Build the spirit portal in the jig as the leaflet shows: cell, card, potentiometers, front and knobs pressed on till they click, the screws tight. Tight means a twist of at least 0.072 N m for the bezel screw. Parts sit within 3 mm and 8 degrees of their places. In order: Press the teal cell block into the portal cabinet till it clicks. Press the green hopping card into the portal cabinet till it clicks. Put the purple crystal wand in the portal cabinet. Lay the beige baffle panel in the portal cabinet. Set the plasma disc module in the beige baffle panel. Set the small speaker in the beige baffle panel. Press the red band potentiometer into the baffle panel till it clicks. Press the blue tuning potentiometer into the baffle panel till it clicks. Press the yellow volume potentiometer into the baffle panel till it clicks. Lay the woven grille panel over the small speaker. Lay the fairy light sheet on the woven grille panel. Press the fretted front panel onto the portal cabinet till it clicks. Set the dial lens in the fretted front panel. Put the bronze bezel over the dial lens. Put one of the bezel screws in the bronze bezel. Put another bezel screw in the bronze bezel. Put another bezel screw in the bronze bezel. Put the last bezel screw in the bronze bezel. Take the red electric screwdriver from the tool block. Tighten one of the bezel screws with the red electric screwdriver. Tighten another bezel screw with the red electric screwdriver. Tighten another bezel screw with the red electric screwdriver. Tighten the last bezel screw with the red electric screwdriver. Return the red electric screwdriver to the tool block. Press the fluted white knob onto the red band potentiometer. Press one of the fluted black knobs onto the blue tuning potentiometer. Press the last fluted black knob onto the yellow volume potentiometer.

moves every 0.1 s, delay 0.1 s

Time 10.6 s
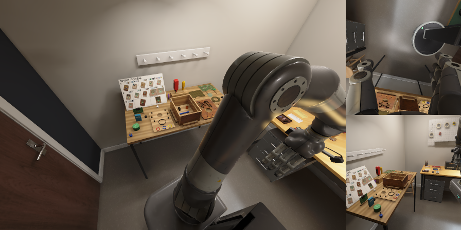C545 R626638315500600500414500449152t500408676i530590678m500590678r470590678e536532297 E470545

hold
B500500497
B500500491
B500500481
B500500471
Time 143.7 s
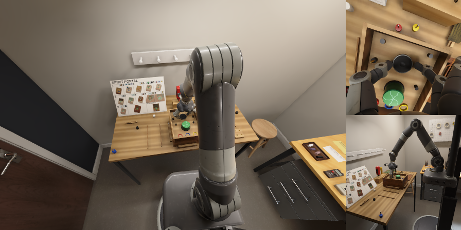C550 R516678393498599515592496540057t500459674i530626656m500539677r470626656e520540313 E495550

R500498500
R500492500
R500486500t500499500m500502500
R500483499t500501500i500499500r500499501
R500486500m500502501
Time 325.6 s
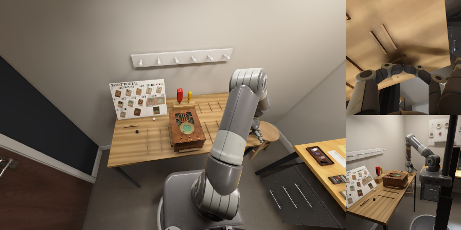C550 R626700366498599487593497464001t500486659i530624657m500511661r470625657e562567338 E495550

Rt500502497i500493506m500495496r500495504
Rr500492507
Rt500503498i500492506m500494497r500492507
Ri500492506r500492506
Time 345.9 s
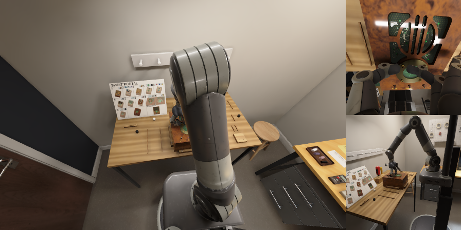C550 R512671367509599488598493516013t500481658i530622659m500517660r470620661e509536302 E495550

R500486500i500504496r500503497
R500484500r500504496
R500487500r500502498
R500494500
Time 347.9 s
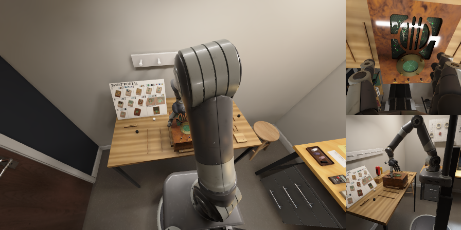C550 R512664367509599488598493516152t500410677i530593678m500589679r470591678e511534298 E495550

R500496506500495500500t500506499i500490500m500491499r500490500
R499492513500491500500t500511500i500488500m500488500r500487501
R498489518501489500500t500511500i500489500m500489500r500488500
R498488519501487500500t500509499i500490499m500489499r500489499
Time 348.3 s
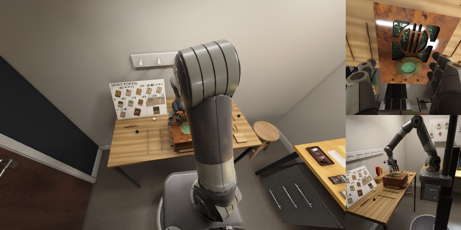C550 R512662371510599489597493525140t500416676i530581679m500580678r470580678e511534299 E495550

R499487520501486500500t500507500i500489500m500489500r500489500
R499487520501486501500t500507500i500489500m500489500r500489500
R498488521501486501500t500507500i500489500m500488500r500488500
R498488520501487501500t500507500i500489500m500488500r500488500
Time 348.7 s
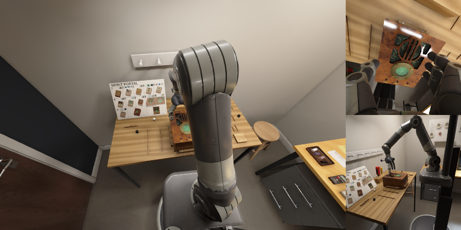C550 R511656380511599493589493545119t500425677i530568678m500568678r470567678e512535301 E495550

R498488520501487500500t500508499i500489500m500489500r500488500
R499489520501486500500t500508499i500489500m500488500r500488500
R499490521501486501500t500509499i500489500m500488500r500488500
R498490521500486501500t500510500i500488500m500488500r500488500
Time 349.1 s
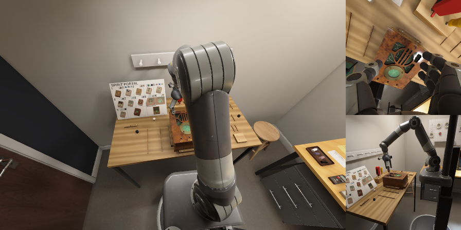C550 R510651389512599497577493563097t500434676i530555678m500554678r470553678e512536304 E495550

R499489520500486501500t500511500i500488500m500488500r500488500
R499490520501487501500t500511500i500488500m500489500r500490500
R499491520501487501500t500511500i500495500m500495500r500495500
R498491521501486501500t500511500i500495500m500496500r500496500
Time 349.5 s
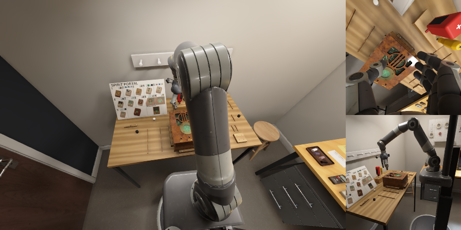C550 R509647398510599499563494578072t500445676i530542678m500540678r470540678e512538308 E495550

R498492521501486501500t500512500i500497500r500498500
R498492520501486501500t500502500i500499500m500499500r500499500
R499492520501487501500t500509499i500493499m500494499r500494499
R499493520500487501500t500503500i500499500m500499500r500499500
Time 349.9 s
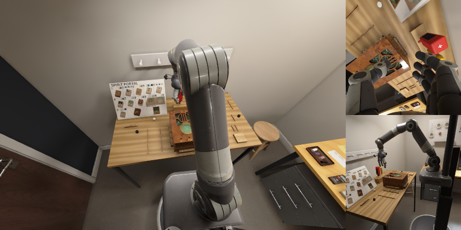C550 R509643407509600502545494589061t500454676i530539678m500538678r470538678e513541313 E495550

R499494521500486501500t500505500
R499495521501486501500t500507499i500498500m500498500r500498500
R499495520501486501500t500502500i500501500m500502500r500502500
R498495520500486501500t500501500
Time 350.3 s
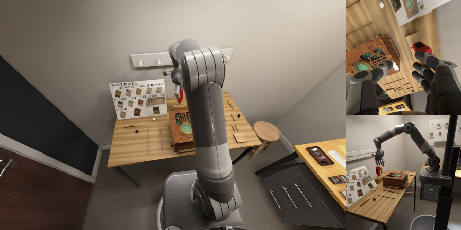C550 R508640417507600504525494597052t500460675i530536678m500536678r470535678e514544318 E495550

R498496521500487501500m500502500
R499497521500487501500r500501500
R499498520501486501500
R498499520501486501500
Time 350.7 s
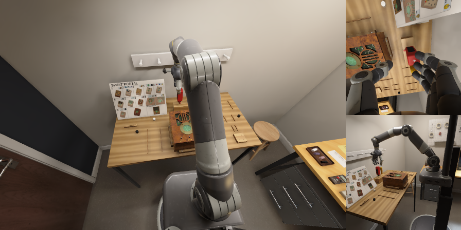C550 R507639426505600505504495600054t500460676i530537678m500537678r470537678e515549325 E495550

R499503519500487501500
R499508517500489501500
R500511511500493501500
R499510504
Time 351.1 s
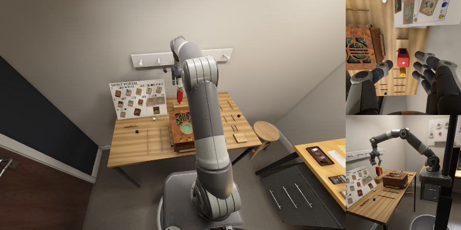C550 R506641433502600505486495599054t500460676i530537678m500537678r470537678e517556332 E495550

R500506500
R500502500
hold
hold
hold
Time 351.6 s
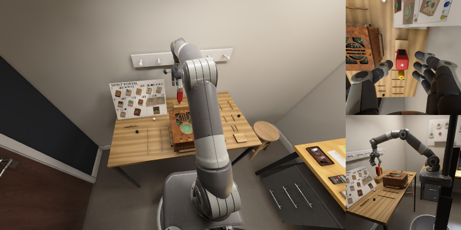C550 R506643434502600506485495599054t500460676i530537678m500537678r470537678e517557334 E495550

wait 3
R501505500
R501510499
R500513499
R500512500
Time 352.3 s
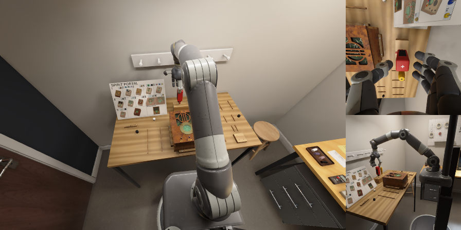C550 R506646434502600505485495599054t500460676i530537678m500537678r470537678e517557334 E495550

R500512500
R501512500
R501512500
R500512500
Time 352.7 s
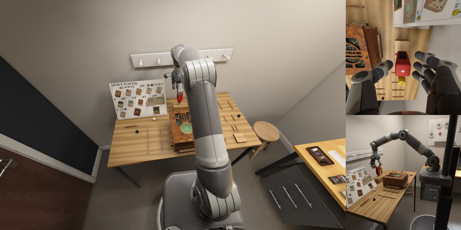C550 R506652434502600505485495599054t500460676i530537678m500537678r470537678e517558335 E495550

R500511500
R500510500
hold
hold
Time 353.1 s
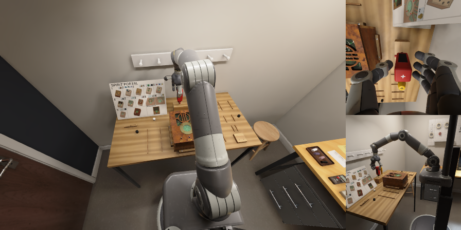C550 R506656434502600505485495599054t500460676i530537678m500537678r470537678e517560336 E495550

hold
R500500499
hold
hold
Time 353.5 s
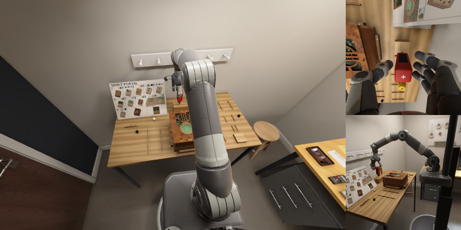C550 R506656434502600505485495599054t500460676i530537678m500537678r470537678e517560336 E495550

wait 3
Rt500508500i500491500m500492500r500492500
Rt500511500i500488500m500488500r500488500
Rt500512500i500488500m500488500r500488500
Rt500511500i500495500m500490500r500490500
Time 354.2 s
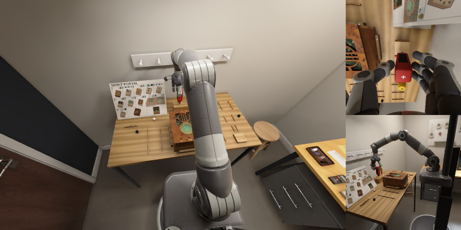C550 R506656434502600506485495599040t500467676i530529678m500530678r470530678e517560336 E495550

R500500500t500499500i500495500m500501500r500501500
Rt500508497i500497499m500495498r500495498
Rt500524491i500489496m500486495r500487495
Rt500538483i500482493m500478493r500479493
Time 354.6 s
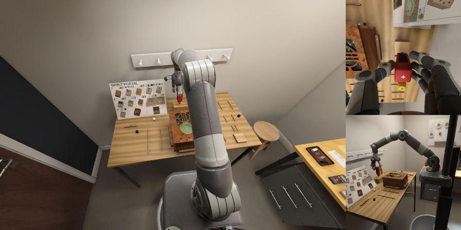C550 R506656434502600506485495599038t500468676i530523678m500529678r470529678e517560336 E495550

Rt500540481i500482493m500475492r500477492
Rm500473491r500476492
Ri500495498m500471490r500474491
Ri500499500
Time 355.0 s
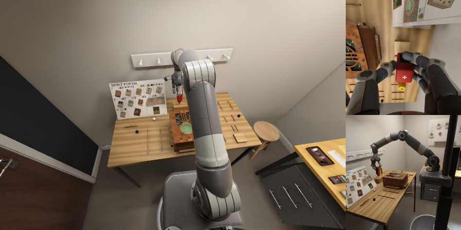C550 R506656434502600506485495599035t500473675i530505671m500531679r470529678e517560336 E495550

R500499500500500499500
hold
hold
hold
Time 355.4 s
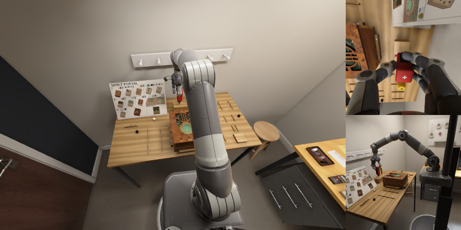C550 R506656434502600506485494599035t500473675i530505671m500531679r470529678e516559336 E495550

hold
R501498499
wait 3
R500495496502500500500
R501491493504500501500
R502488490505500501500
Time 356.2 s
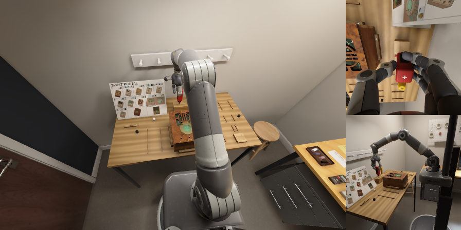C550 R507656433502600507485493599035t500473675i530505671m500531679r470529678e517558334 E495550

R502485490505500501500
R501483492504500500500
R501483493503500500500t500535483
R500484496
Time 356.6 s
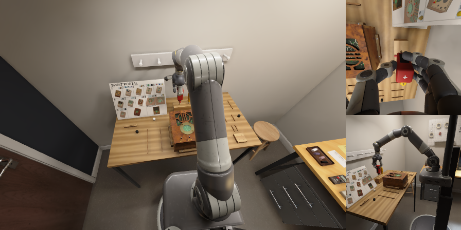C550 R507651430501599514485486598035t500473674i530505671m500531679r470529678e518550327 E495550

R500483498
R500483499
R500485499
R500485499
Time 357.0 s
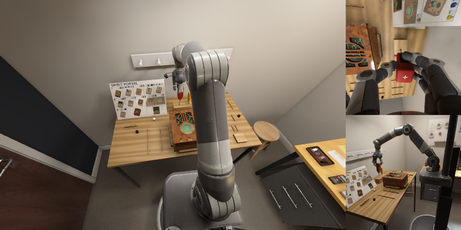C550 R507644429500599516485484598035t500473674i530505671m500531679r470529678e519547324 E495550

R501484498
R501488498
hold
hold
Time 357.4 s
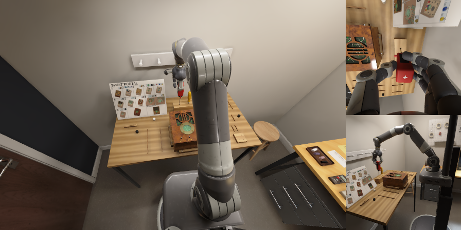C550 R507638428500599516485484598035t500473674i530505671m500531679r470529678e519546322 E495550

hold
R500499500
hold
hold
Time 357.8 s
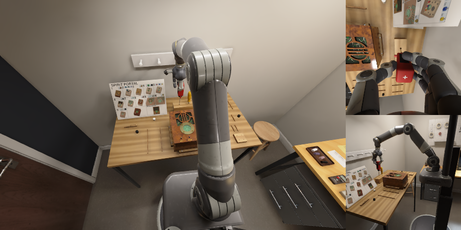C550 R507638428500599516485485598035t500473674i530505671m500531679r470529678e519546322 E495550

R500500500
hold
hold
hold
R500490498t500535484m500469489r500473490
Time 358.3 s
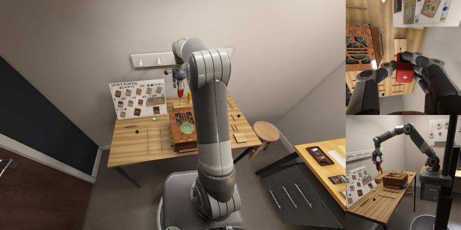C550 R507639429500599516485485598035t500473674i530505671m500531679r470529678e519546322 E495550

R500481495500501500500
R500475487500504499500
R501474478500507499500
R501476466499510499500
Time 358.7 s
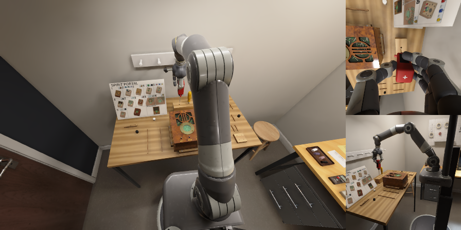C550 R507632426501599516487485598035t500473675i530505671m500531679r470529678e519544319 E495550

R502479456498513500500
R502481450497515500500
R502482447497516499500
R502484445497517499500
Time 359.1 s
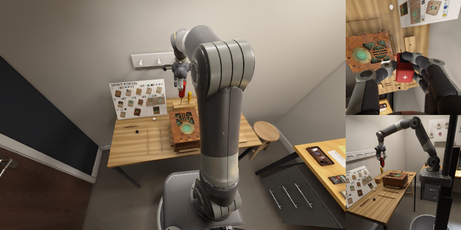C550 R508623408504599513506486599035t500473675i530505671m500531679r470529678e520534303 E495550

R502485445496517500500
R503485444496517501500
R503486445497516501500
R503488447497516500500
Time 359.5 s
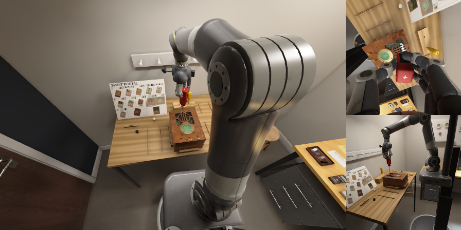C550 R509616384506599508531490595035t500473675i530505671m500531679r470529678e526527284 E495550

R502490451497515500500
R502494457497513501500
R502499463497511501500
R502507473497508500500
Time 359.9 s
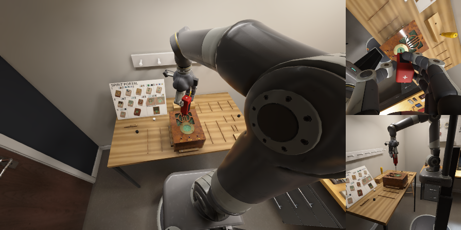C550 R511613363506600505551493586035t500473675i530505671m500531679r470529678e534524266 E495550

R500514484498505500500t500534485m500469488
R499515494499503500500
R500511499
R500505500
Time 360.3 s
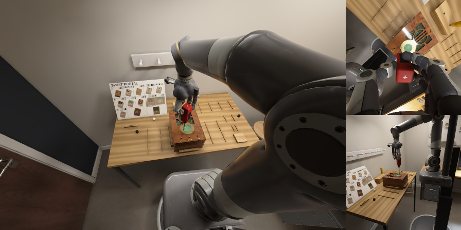C550 R511618354506600502559495581035t500473675i530505671m500531679r470529678e536524262 E495550

hold
hold
hold
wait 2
R500501498501500499500
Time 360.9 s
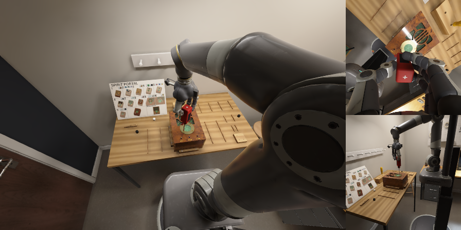C550 R511619355506600502559495581035t500473675i530505671m500531679r470529678e536524262 E495550

R499502498503500498500
R499502498
R499502499
R500504500
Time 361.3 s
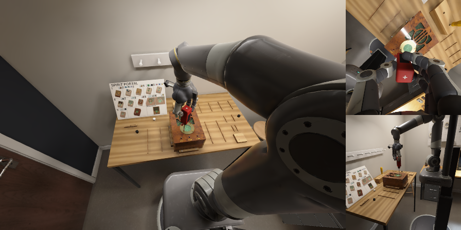C550 R511620354508600505559492581035t500473675i530505671m500531679r470529678e536524261 E495550

R501504500
R501503500
R500503500
R500504500
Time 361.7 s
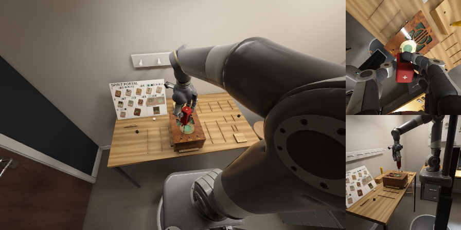C550 R511622354508600505558492581035t500473675i530505671m500531679r470529678e536524261 E495550

R500506500
R500507499
R500508499
hold
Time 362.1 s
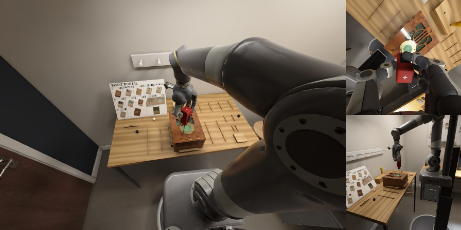C550 R511622354508600505558491581035t500473674i530505671m500531678r470529678e536524262 E495550

R501508500t500537482m500473491r500475492
hold
R501508500
R500508499
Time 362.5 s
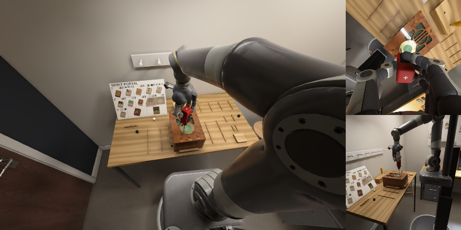C550 R511623355508600505558491581035t500475674i530505671m500533678r470531678e536524262 E495550

R500508499
R500508499
hold
R500508499
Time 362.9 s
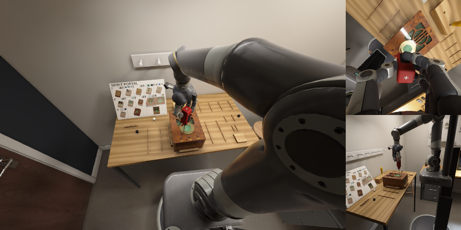C550 R511623354508600505558491581035t500475674i530505671m500533678r470531678e536524262 E495550

hold
R500508499
hold
hold
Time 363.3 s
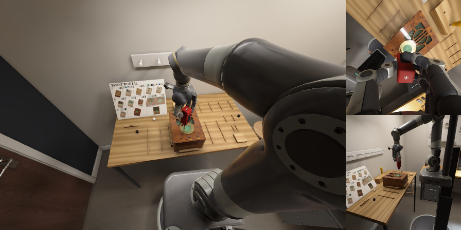C550 R511623354508599505558491581035t500475673i530505671m500533678r470531678e536524262 E495550

hold
hold
hold
hold
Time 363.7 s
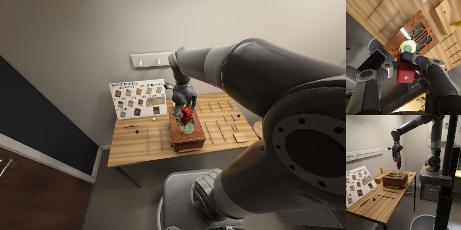C550 R511623354508599505558491581035t500475673i530505671m500533678r470531678e536524262 E495550

hold
hold
hold
hold
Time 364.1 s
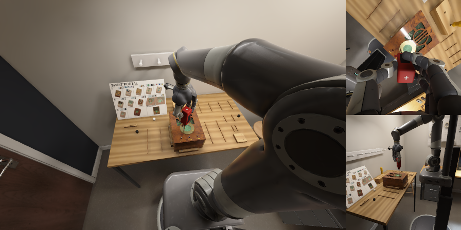C550 R511623354508599505558491581035t500475673i530505671m500533678r470532678e535524262 E495550

hold
hold
hold
hold
hold
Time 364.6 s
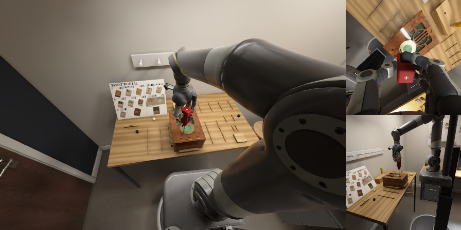C550 R511623354508599505557491582035t500475673i530505671m500533678r470532678e536524262 E495550

hold
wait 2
R500504500499501501500
R500501500
R500499499500500501500
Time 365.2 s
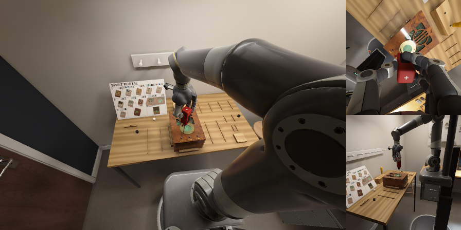C550 R511623354508600505557491582035t500475673i530505671m500533679r470532678e536524262 E495550

R500498499500498501500
R500497499499497501500
R499497499499497500500
R499497499500497500500
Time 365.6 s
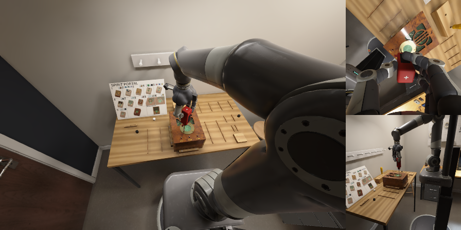C550 R511623354508600505554491584035t500475674i530505671m500534679r470532679e536524261 E495550

R500498499500497501500
hold
hold
hold
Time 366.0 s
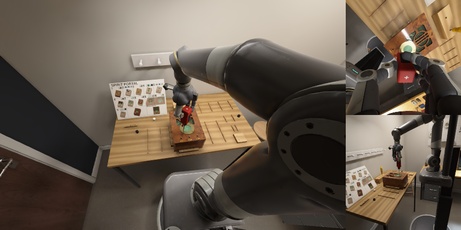C550 R511623354507600506551492586035t500476674i530505671m500534679r470532679e536524261 E495550

hold
hold
hold
hold
R500493501
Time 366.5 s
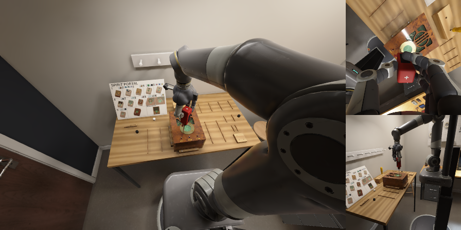C550 R511623354507600505551492586035t500476674i530505671m500534679r470532679e536524261 E495550

R502488503500501500500
R508489511500502500500
R515494519500503499500
R517498524500503499500
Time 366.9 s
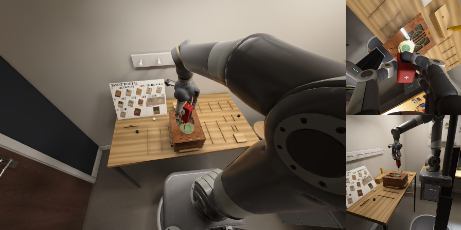C550 R513619357507600505553492585035t500476674i530505671m500534679r470532679e536524262 E495550

R517499524500503500500
R517499522500503500500
R514499519500503500500
R510501514
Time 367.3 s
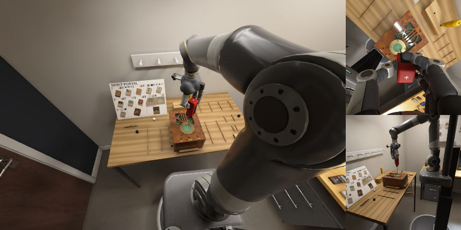C550 R520619367508600504557492582035t500476674i530505671m500534679r470532679e533525269 E495550

R507502509501501500500
hold
hold
hold
